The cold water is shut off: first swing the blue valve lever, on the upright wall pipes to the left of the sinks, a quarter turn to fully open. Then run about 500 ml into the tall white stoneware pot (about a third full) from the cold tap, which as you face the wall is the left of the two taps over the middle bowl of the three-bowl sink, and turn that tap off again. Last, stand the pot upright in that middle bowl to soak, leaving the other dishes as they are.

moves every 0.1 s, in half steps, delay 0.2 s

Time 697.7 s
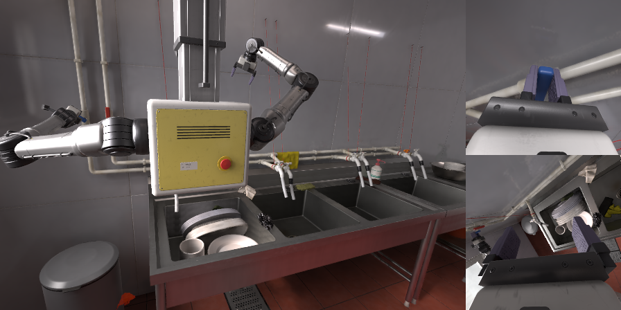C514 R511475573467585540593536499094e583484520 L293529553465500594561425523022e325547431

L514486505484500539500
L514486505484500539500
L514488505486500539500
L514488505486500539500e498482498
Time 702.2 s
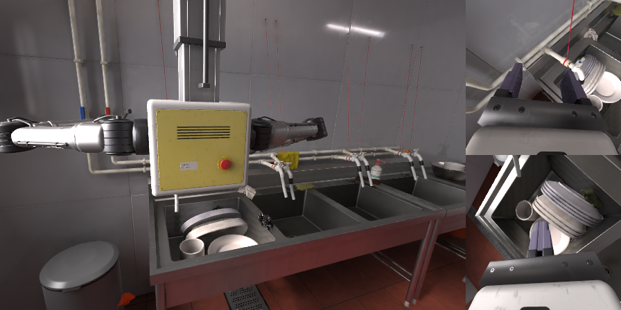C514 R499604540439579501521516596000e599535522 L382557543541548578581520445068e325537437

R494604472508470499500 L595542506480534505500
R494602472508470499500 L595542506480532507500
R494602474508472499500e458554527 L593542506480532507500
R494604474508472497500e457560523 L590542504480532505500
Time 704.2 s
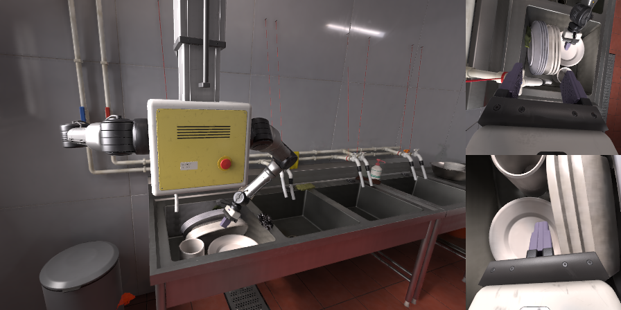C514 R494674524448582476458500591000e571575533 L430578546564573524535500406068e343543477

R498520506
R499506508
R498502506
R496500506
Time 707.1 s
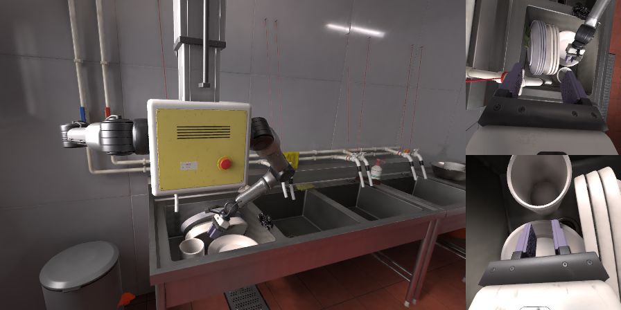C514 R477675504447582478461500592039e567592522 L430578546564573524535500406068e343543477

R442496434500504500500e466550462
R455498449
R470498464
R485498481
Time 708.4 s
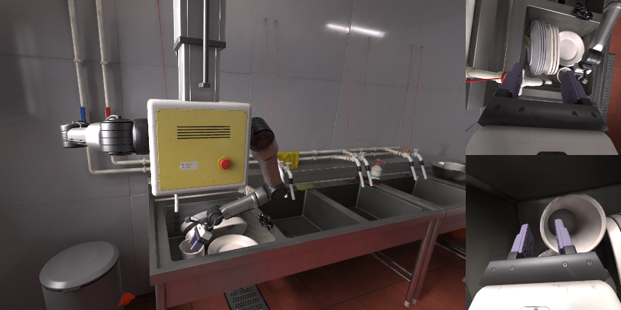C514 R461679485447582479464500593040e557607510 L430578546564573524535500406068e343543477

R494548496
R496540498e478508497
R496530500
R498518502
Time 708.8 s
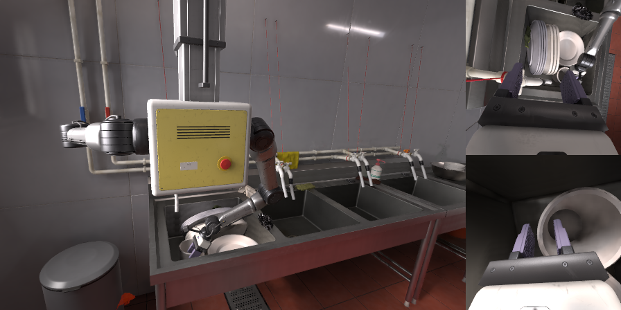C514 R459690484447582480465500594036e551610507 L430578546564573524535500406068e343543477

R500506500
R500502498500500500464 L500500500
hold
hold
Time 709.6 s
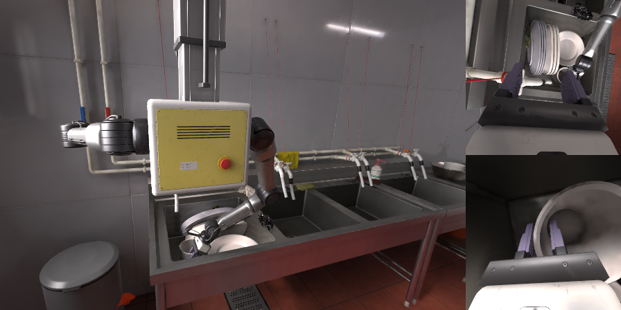C514 R459693484447582480465500594017e550611507 L430578546564573524535500406068e343543477

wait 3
R498488496
R498474494
R495458492
R496446500
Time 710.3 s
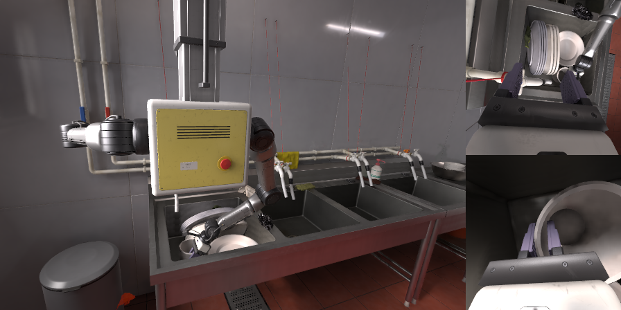C514 R459693483447582479465502594017e551610508 L430578546564573524535500406068e343543477

R498422502
R500408500504498504500
R498398500e527480516
R498394500e521478521
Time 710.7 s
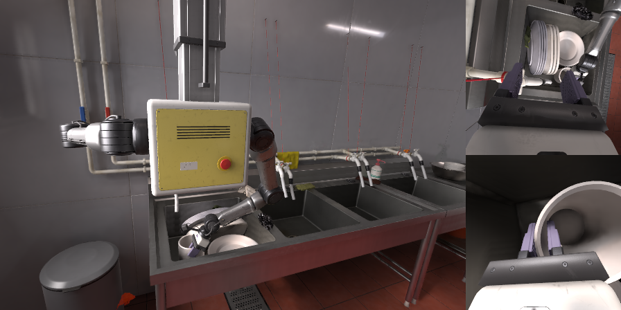C514 R458680482448583479465502594017e556608509 L430578546564573524535500406068e343543477

R496388502e519478521
R498388502e513478519
R498390504e508476524
R496390506e504478526
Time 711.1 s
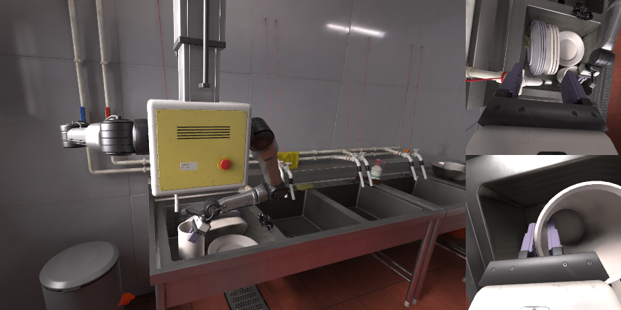C514 R458659482448583479465502594017e560603513 L430578546564573524535500406068e343543477

R497390510e498478528
R499392512e494476530
R499398510e490476531
R499408510e488478529
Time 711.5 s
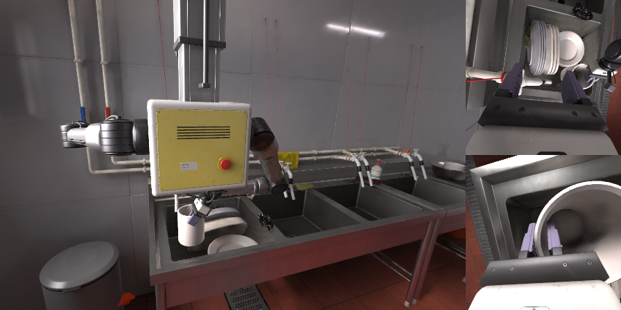C514 R458637483448583479465502594017e560598520 L430578546564573524535500406068e343543477

R497430508e487482523
R498454506e491488515
R498474504e494494506
R500486502e498498504
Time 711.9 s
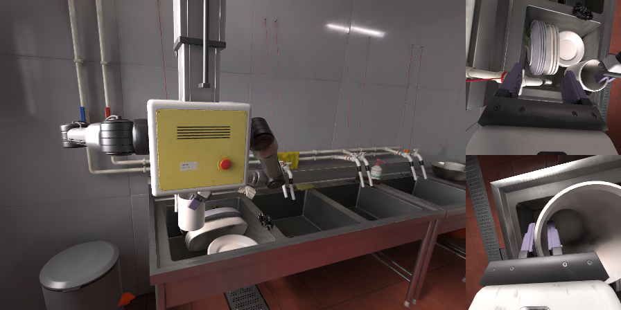C514 R458621484447582478465502594017e558595524 L430578546564573524535500406068e343543477

Re498498502
hold
hold
hold
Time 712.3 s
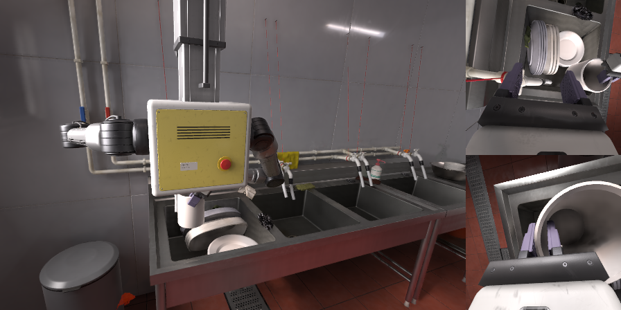C514 R458619484447582478465502593017e557594525 L430578546564573524535500406068e343543477

hold
R500494504
hold
hold
R500492504
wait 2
B500497500
B500490500
R504494504 B500483500
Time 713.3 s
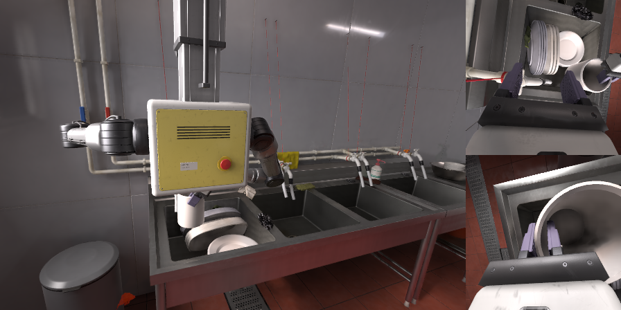C514 R458619485447582478465502593017e557594525 L430578546564573524535500406068e343543477

B500475500
B500469500
R502494504506500502500 B500463500
B500457500
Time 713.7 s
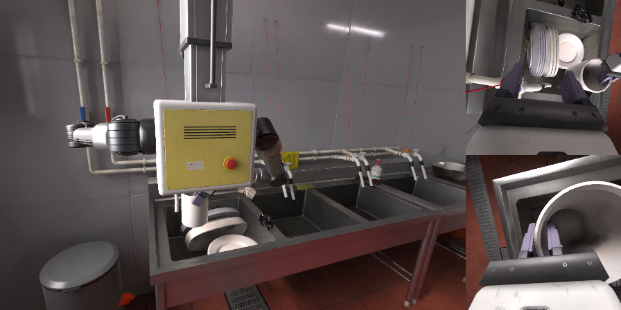C514 R465619487447582478464502593017e567594529 L438578548564573524535500406068e352543480

R504494502506500502500 B500451500
B500445501
R504492504 B500441501
B500437500
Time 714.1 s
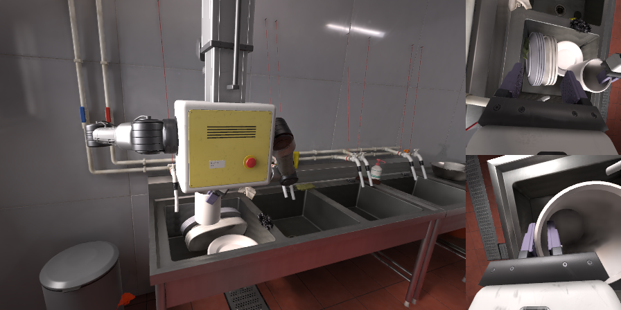C514 R483619494447582479464501593017e586594536 L456578555564573524535500406068e371543487

R500492504506500504500 B500434500
R502494504 B500431500
B500428500
B500427500
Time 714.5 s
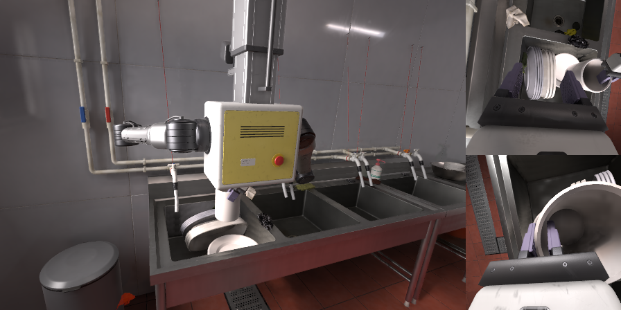C514 R512619505446582479464500593017e612595545 L485578566564573524535500406068e398543497

B500427501
B500426501
B500427500
B499428500
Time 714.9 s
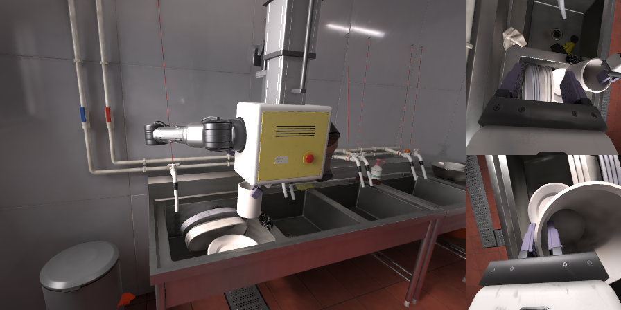C514 R538619515447582479464500593017e641594557 L510578576564573524535500406068e427543508

B499430500
B500433501
B500436500
B500440500
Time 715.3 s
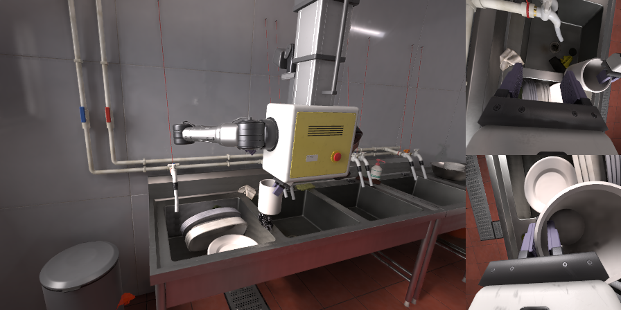C514 R567619525447582479464500593017e669595567 L539579586564573524535500406068e455543519

B500444500
B500450501
B500456500
B500461500
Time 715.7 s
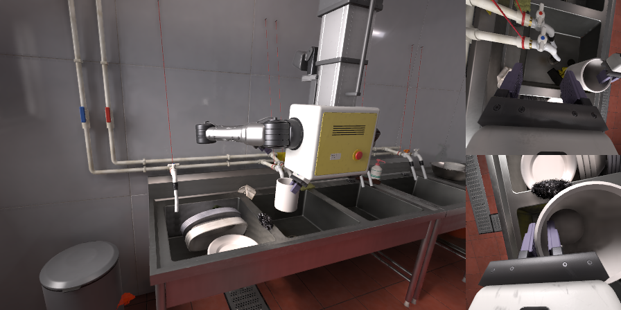C514 R591619535447582479464500593017e692594576 L563578595564573524535500407068e478543527

B500467500
B500474500
B499481500
B499487500
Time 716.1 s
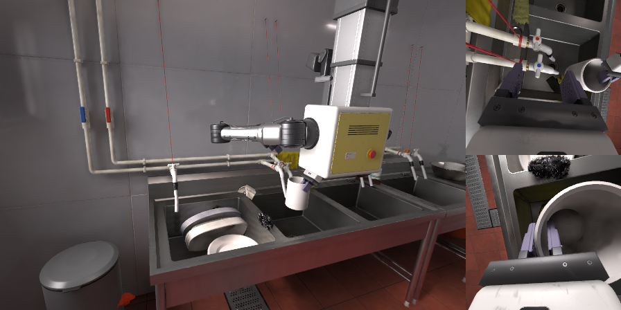C514 R606619540447582479464500593017e706594581 L578578601564573524536500407068e491543532

hold
hold
hold
hold
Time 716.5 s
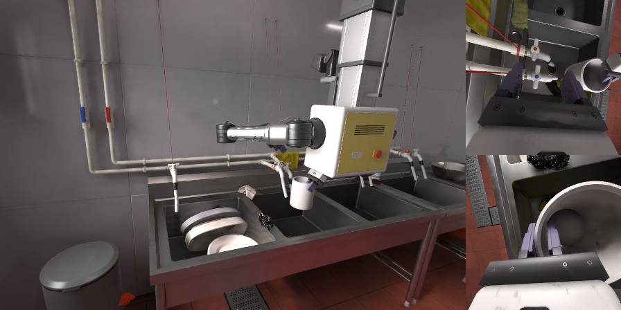C514 R610619542447582479464500593017e709594582 L582578602564573524535500407068e495543533

hold
hold
hold
hold
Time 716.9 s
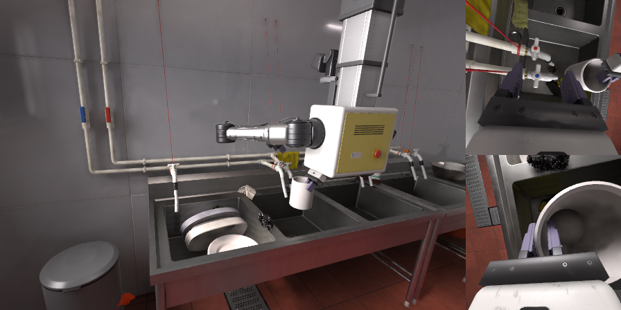C514 R609619541447582479464500593017e709594582 L582578602564573524536500407068e494543533

hold
R500508502 L500518504498500506478
R498526500 L500538506497500510500
R496550498 L503558508493500516500
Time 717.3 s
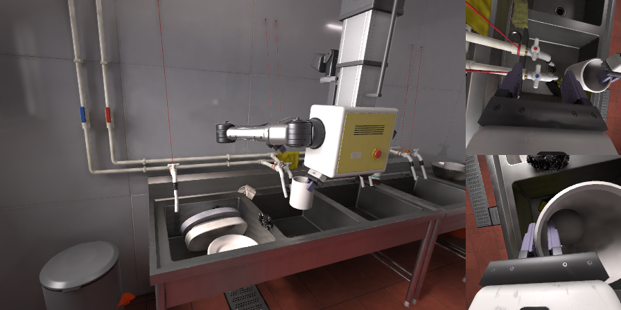C514 R609620541446582479464500593017e709595581 L581580603563574524536500407068e495543534

R494568498506500502500 L503570508493500518500
R492582501 L501568508495500514500
R492588501 L500560504
R490592499e492524474 L500548502
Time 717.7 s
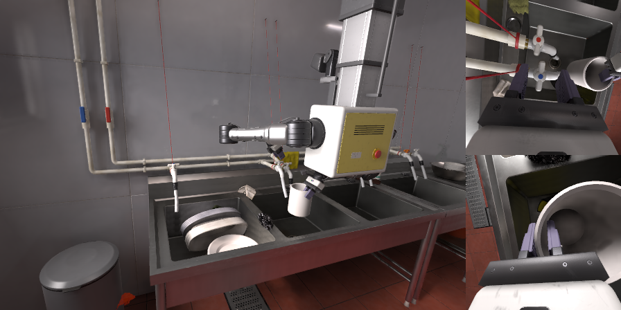C514 R607635541446581480464499593017e710599576 L582593604554582520535500406046e499547538

R490592499508502501500e486524477 L500538502
R487588509e483522481 L498520502
R485582521e479518485
R482564535e474510498
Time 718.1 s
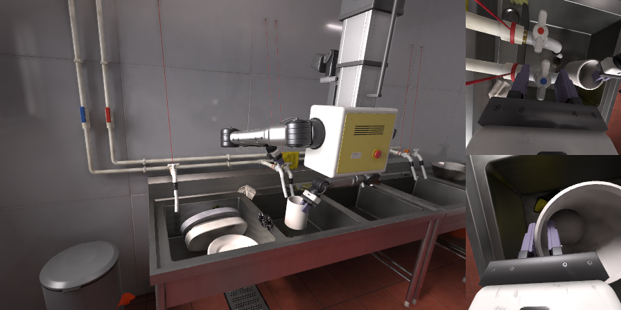C514 R605656541445581481464498593017e707604572 L582602604554582520535500406046e500551538

R481546545e472502506
R480530555e473496514 L500500502
R480520557e473494518
R483508549e479494517
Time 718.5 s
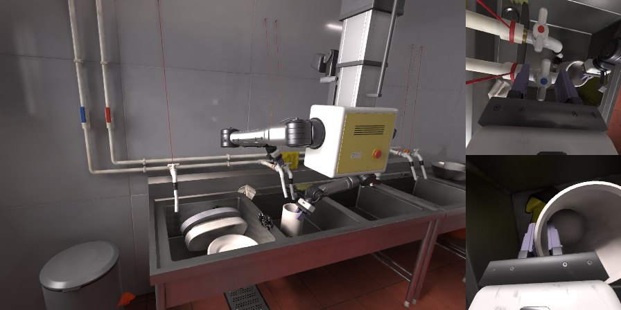C514 R601669549446582480464498593017e701605573 L582601604553582520535500406046e500551538

R488500535e485496511
R495496520506500502500e494498504
Re498500500
hold
